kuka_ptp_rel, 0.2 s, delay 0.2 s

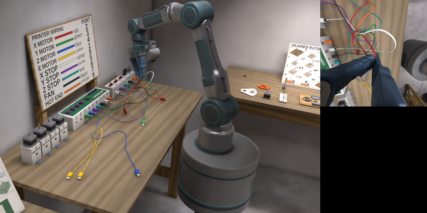R joints 25 20 95 -1 74 -93, 479 -217 1069, -14 5 -99, -92 37 15, 0. Torso joints 143. Base. Camera -115 1342 1701, 26 -86 -43, -94 -33 7

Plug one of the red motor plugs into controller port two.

PTP_REL {A1 -0.07, A2 -0.59, A3 -0.42, A4 0.01, A5 1.02, A6 0.06}
GRIP(0.2)
